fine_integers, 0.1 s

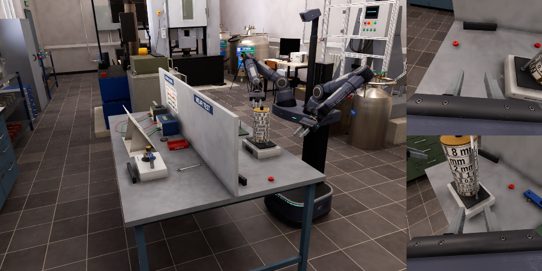R 444 -54 251, 53 63 -57, 77 -64 0, 35. L 500 397 182, 82 -6 -57, -8 -100 -1, 40. Base. Camera 1825 1559 848, -46 -81 -36, -86 51 -4
44442,-5406,25086,-22501,-10465,-11775,3524,49998,39682,18231,27515,-1207,14430,3955,0,0,0

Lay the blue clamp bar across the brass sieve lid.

44620,-5275,25015,-22505,-10466,-11762,3524,50163,39781,18027,27520,-1190,14377,3955,2979,2217,-360
